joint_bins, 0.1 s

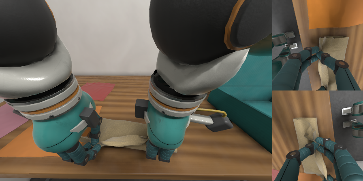R joints 76 38 -79 126 58 -91 -66, 333 -44 858, 23 0 -97, -96 17 -22, 0, tips 0 -6 146, 12 3 146, -12 5 147. L joints 91 49 -97 133 -119 74 100, 329 102 855, 22 0 -97, 96 -16 22, 0, tips 0 5 146, 12 -4 147, -12 -5 147. Torso joints 482. Base. Head 0 28. Camera 199 0 1066, 88 0 -47, 0 -100 0

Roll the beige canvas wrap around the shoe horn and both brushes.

127 128 128 126 129 129 126 0 128 128 128 128 128 128 128 128 128 126 127 128 126 129 127 126 0 128 128 128 128 128 128 128 128 128 128 128 128 128 128 128
